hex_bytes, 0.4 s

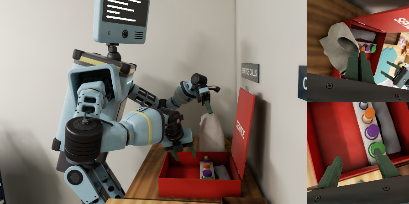R 103 366 901, 31 85 43, 94 -23 -24, 61. L 279 264 1220, 13 76 -64, -15 -62 -77, 3. Base. Camera 1285, -1 16 99, 100 6 0

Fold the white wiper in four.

B81892A176EE68D7847298044F47FC98E7FA85DF2A800800800
